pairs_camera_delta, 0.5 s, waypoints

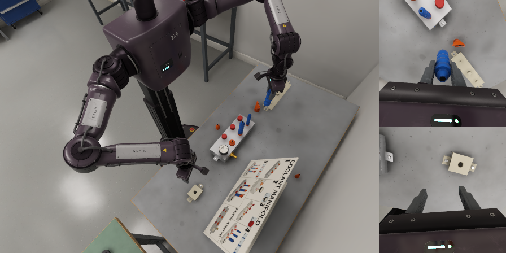R 0 216 898, 12 51 85, -38 82 -44, 68. L 394 -157 951, 12 51 85, -6 -85 52, 31. Base. Camera 1848, -12 -51 -85

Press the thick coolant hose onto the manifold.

R: position x=-1 y=+1 z=+0 | L: position x=-142 y=+95 z=-105 rotation rx=+0.1 ry=+0.1 rz=+0.0 grip=-12
